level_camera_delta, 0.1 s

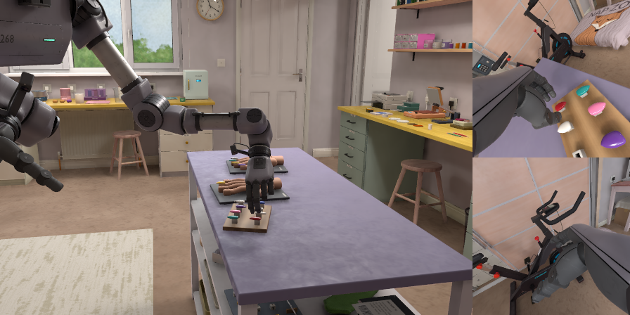R -293 194 544, 70 62 -35, -48 5 -88, 96, tips 15 -12 123, 26 105 124, 5 106 125, -16 106 122, -40 102 103. L 56 425 1134, 9 99 -6, 15 4 99, 31, tips 15 -23 124, 23 -70 125, 5 -70 125, -11 -40 66, -27 -38 60. Base. Camera 489, 0 24 97, 100 0 0

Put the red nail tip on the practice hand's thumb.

R500500500500500500500 L502503492503501510499t500499500i500501500m500500500r500500499l500500499 B500500500
